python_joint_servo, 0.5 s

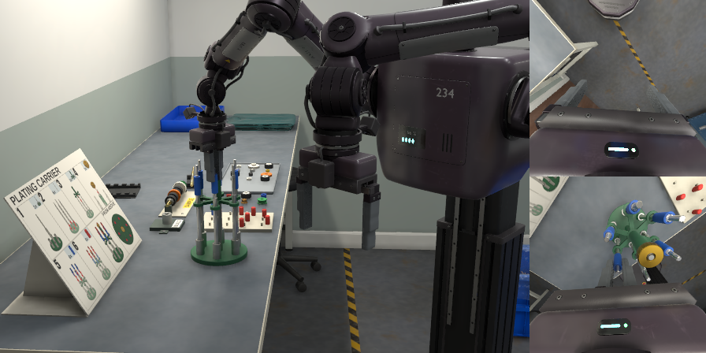R joints 129 0 103 124 57 26 49, 260 -507 230, 0 0 -100, -100 -8 0, 15. L joints 129 17 -118 90 -75 37 158, 507 77 314, 0 0 -100, 0 100 0, 110. Torso joints 732. Base. Camera 1198 642 659, -67 -69 -28, -72 70 -1
right.servo_j([2.257, -0.003, 1.791, 2.162, 0.995, 0.447, 0.850])
right.gripper.move(0.015)
left.servo_j([2.254, 0.294, -2.061, 1.566, -1.316, 0.648, 2.763])
left.gripper.move(0.110)
torso.move(0.732)
base.move(0.000, 0.000, 0.000)

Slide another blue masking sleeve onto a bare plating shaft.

right.servo_j([2.236, 0.017, 1.811, 2.163, 0.986, 0.406, 0.843])
right.gripper.move(0.026)
